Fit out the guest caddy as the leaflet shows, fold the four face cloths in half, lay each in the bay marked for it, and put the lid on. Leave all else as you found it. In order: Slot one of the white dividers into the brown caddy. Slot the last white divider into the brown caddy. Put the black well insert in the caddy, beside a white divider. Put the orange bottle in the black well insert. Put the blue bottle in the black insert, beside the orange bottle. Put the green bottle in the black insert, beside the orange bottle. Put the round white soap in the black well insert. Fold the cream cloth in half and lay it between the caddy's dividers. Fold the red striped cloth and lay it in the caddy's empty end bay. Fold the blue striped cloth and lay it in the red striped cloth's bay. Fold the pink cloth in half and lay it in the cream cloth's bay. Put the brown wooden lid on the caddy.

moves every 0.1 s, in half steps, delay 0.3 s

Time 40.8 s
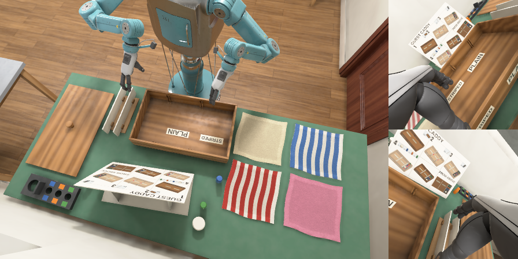C568 R425703389500600500452500412096t515488623i521606624m504606625e380672455 L519722381500600500548500588096t515512623i521394624m504394625e582714433

hold
B504502505
B515508519
B528515537
B540522552
B546526561
B547527562
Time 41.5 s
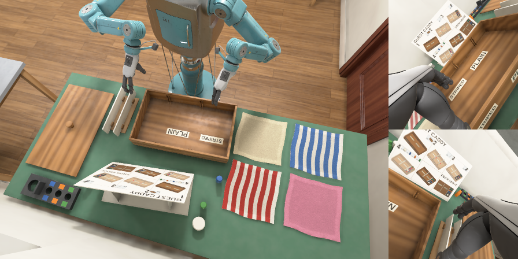C568 R429703384500600499455500411096t515488623i521606624m504606625e381672450 L523721379500600500545500589096t515512623i521394624m504394625e583714433

B543525557
B535520546
B522512530
hold
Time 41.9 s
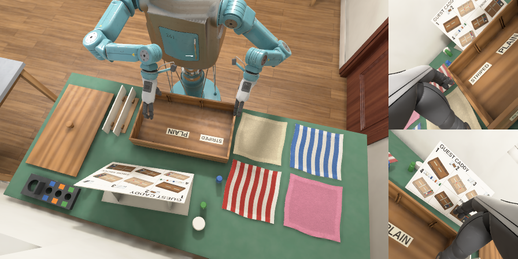C568 R453703352500600500472500404096t515488623i521606624m504606625e393672412 L546722364500600500528500596096t515512623i521394624m504394625e595714430

hold
hold
hold
hold
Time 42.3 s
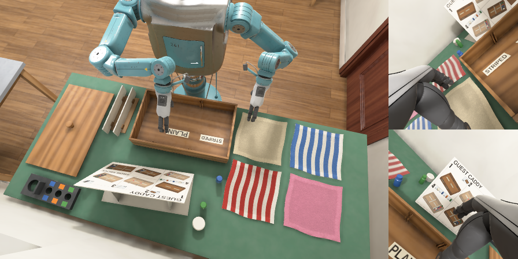C568 R464703341500600500479500402096t515488623i521606624m504606625e403672391 L557722360500600500521500598096t515512623i521394624m504394625e602714429

hold
hold
hold
hold
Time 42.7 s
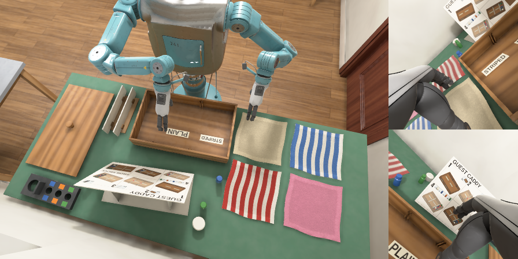C568 R464703342500600500479500402096t515488623i521606624m504606625e402672392 L556722361500600500521500598096t515512623i521394624m504394625e602714429

R493502504500494500500t500501500i500499500m500499500
R483506510500490500500t500502501i500498501m500497500
R473508513500484500500t500506502i500496501
R469510514500480500500t500503501
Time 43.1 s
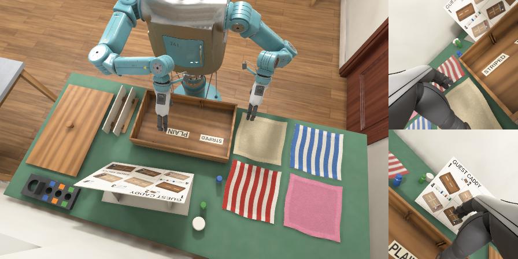C568 R464703342500600500479500402096t515488623i521606624m504606625e402672392 L556722361500600500521500598096t515512623i521394624m504394625e602714429

R463512517500476500500t500505501i500497501
R457516522500472500500t500508501i500495501m500498500
R451516524500468500500t500502500i500497500m500495500
R448516526502468499500t500503500i500496500
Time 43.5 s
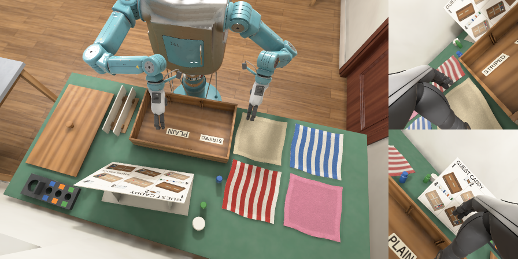C568 R458705345500600500491500400095t515492624i521601625m504604625e395674395 L556722361500600500521500598096t515512623i521394624m504394625e602714429

R448518526502468499500i500498499m500495500
R448518526500466500500t500503500i500497500m500495500
R448518526500466500500i500496500m500495500
R448518526500466500500t500502499i500496500m500495500e443504558
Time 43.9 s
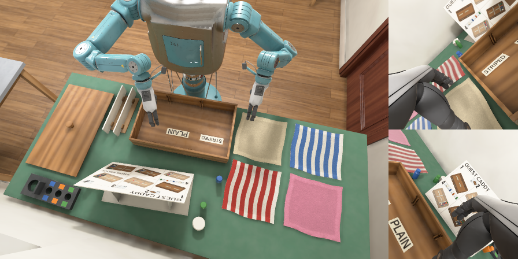C568 R448708350500600500514500401086t515497625i521597626m504599625e381678403 L556722361500600500521500598096t515512623i521394624m504394625e602714429

R448518526500466500500t500502500i500496500m500495500
R448518526502466499500t500503500i500496500m500495500
R448518526502466499500t500504500i500496500m500495500
R447516524500466500500i500496500m500495500
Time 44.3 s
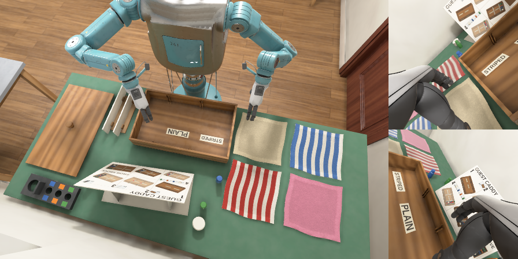C568 R437712355500600499538499407078t515500625i521592626m504593625e369680414 L556722361500600500521500598096t515512623i521394624m504394625e602714429

R448518526500466500500t500503500i500496500m500495500
R448518526501466502500t500504500i500496500m500495500
R448518526501468502500i500496500m500495500
R447518524500466500500t500506500i500496500m500495500
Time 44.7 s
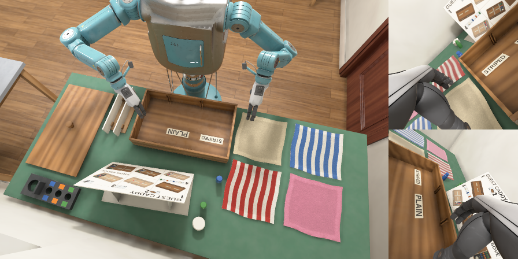C568 R426716360500600499559499419068t516504625i521588626m504587625e360681426 L556722361500600500521500598096t515512623i521394624m504394625e602714429

R448518526500466500500t500503500i500496500m500495500
R448518526500466500500t500506500i500495500m500495500
R448518526501466502500t500504500i500495500m500495500
R448518526501466502500t500506500i500495500m500495500
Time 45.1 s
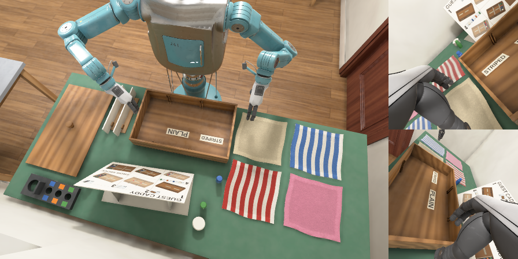C568 R416719365500600499577499436058t516509625i521583626m504581625e355681436 L556722361500600500521500598096t515512623i521394624m504394625e602714429

R446520527500466500500i500495500m500495500
R448524526500466500500t500504500i500494500m500495500
R456532521500472500500t500504500i500495500
R469538514501478502500t500505500
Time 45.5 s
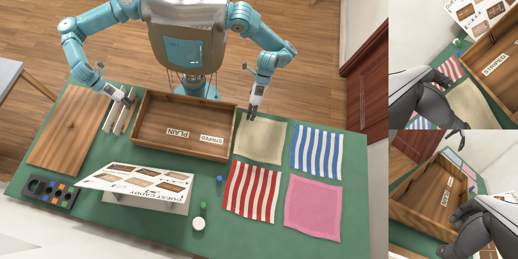C568 R405723371500600499590500456047t516514625i521577626m504575625e353682442 L556722361500600500521500598096t515512623i521394624m504394625e602714429

R483542507501488502500t500505500
R495544503t500503500i500498500m500499500e502506499
R498540501t500507499i500495499m500498500
R498532501500500500500t500502500i501500500m500501500
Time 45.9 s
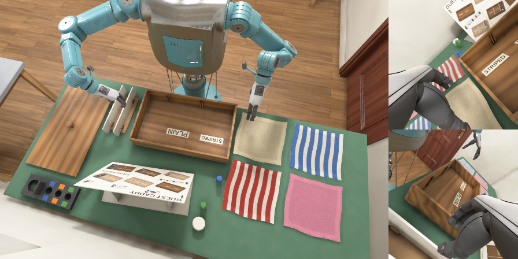C568 R397730374500600499596500473038t516519625i521572626m504571625e352683446 L556722361500600500521500598096t515512623i521394624m504394625e602714429

R500520500i500501500m500501500
R500508500
hold
Ri500501500
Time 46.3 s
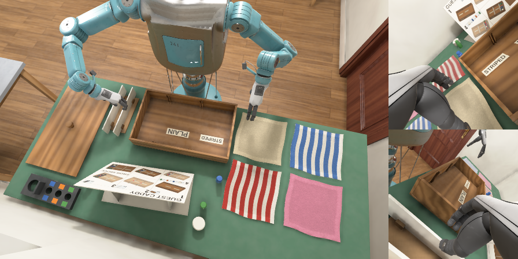C568 R396738375500600500597500474031t516524624i521569625m504571625e353685446 L556722361500600500521500598096t515512623i521394624m504394625e602714429

hold
R501506502t500501500i500499500m500498500
R500516504
R501526506t500502500i500499500m499500500
R500532504t500507498i500496499m500498499
R500536504t500503500i500498500m500498500
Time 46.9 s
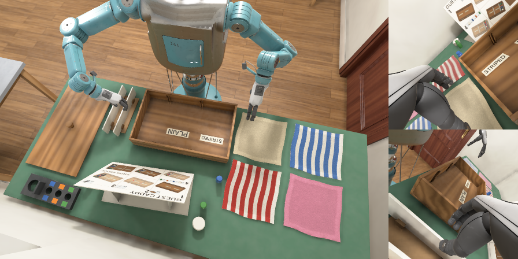C568 R396738375500600500597500474033t515523625i521571625m504571625e353685446 L556722361500600500521500598096t515512623i521394624m504394625e602714429

R501540502t500505499i500497500
R501540502t500510498i500494499m500497500
R501534502t499500500i500498500m500497500
R500524500t500506499i500495499m500497499
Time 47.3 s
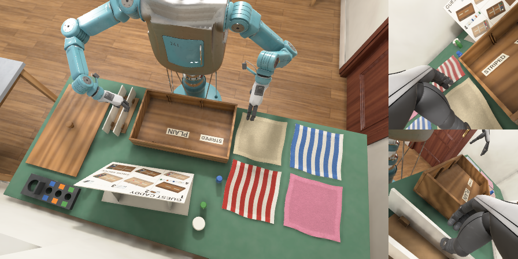C568 R396744376500600500597500474026t516528624i521568625m504569625e353687446 L556722361500600500521500598096t515512623i521394624m504394625e602714429

Rt500495502i500501501m500499501
Rt500503500i500498500m500499500
Rt500496501i500502501m500500501
Rt500503500i500496500m500495500
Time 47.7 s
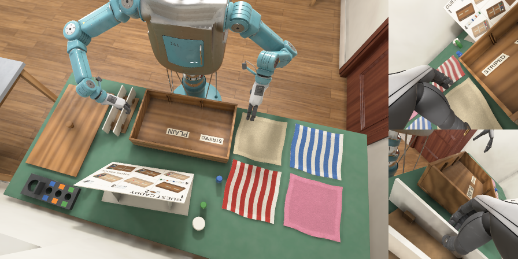C568 R396751376500600500597500474019t515532623i521564625m504566625e354690446 L556722361500600500521500598096t515512623i521394624m504394625e602714429

R500500500t500503500i500496500
Rt500504500i500495500m500494500
Rt500504500i500495500m500494500
Ri500495500m500495500
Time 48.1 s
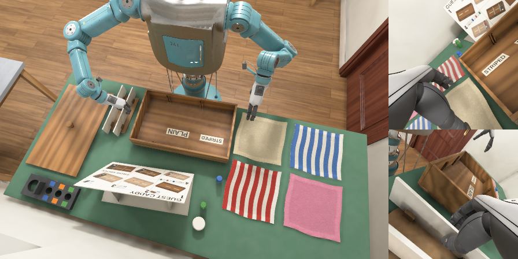C568 R396752376500600500597500474016t515532624i521563625m504563626e354690446 L556722361500600500521500598096t515512623i521394624m504394625e602714429

Rt500503500i500495500m500494500
Rt500503500i500495500m500494500
Rt500499500i500495500m500494500
Rt500506498i500496498m500498498
